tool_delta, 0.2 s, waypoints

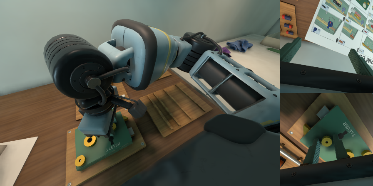R -85 280 118, -1 100 1, -4 1 -100, 31. L -376 21 -3, -19 91 37, -89 0 -45, 110. Base. Head -27 48. Camera 338, 0 74 67, 100 0 0

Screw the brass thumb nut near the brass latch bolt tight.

R500500500500500458500 L500500500 E500500
